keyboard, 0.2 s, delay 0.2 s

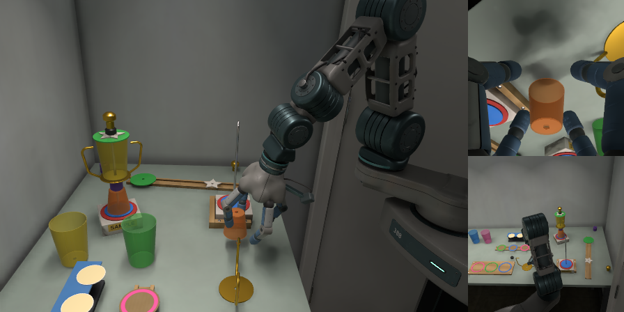R 56 468 665, -25 96 12, -92 -20 -34, 75, tips 0 -51 157, 52 0 158, 0 43 159, -41 0 159. Base. Camera 553, 2 41 91, 100 -5 0

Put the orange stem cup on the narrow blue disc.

> r44 w8 q3 x3
